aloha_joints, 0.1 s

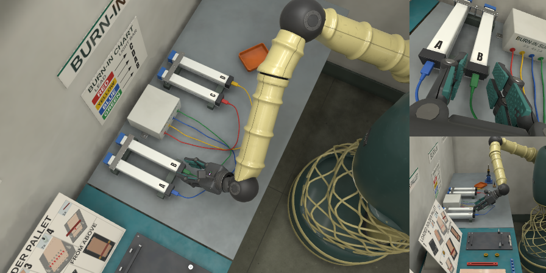R joints 117 -12 64 100 61 80 123, 692 320 76, 82 -5 -57, -6 -100 0, 44. Torso joints 472. Camera 490 598 1307, 15 -31 -94, -92 -40 -2
[2.046, -0.207, 1.117, 1.738, 1.057, 1.388, 2.146, 0.39, 0.472]

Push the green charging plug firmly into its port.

[2.076, -0.205, 1.152, 1.769, 1.087, 1.416, 2.150, 0.54, 0.472]
